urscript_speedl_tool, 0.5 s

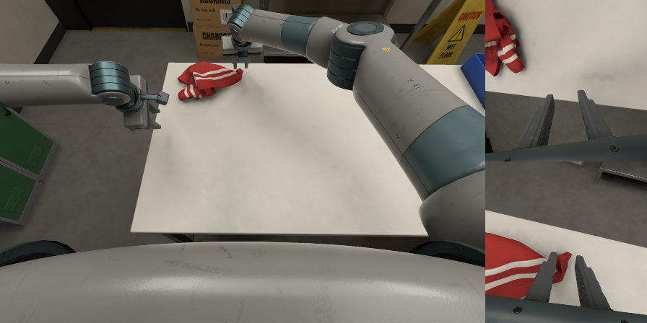R -7 615 732, -4 89 45, 100 0 8, 31. L -273 581 446, -3 93 38, 9 38 -92, 40. Base. Head 0 63. Camera 1473, 0 89 45, 100 0 0

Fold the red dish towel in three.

speedl(in_tool([-0.013, -0.001, 0.058, -0.01, 0.00, 0.01]), a=5) # right
rq_move(193) # right
speedl(in_tool([0.000, 0.000, 0.000, 0.00, 0.00, 0.00]), a=5) # left
rq_move(175) # left
set_base([0.000, 0.000, 0.000])
set_head([0.00, 0.00])
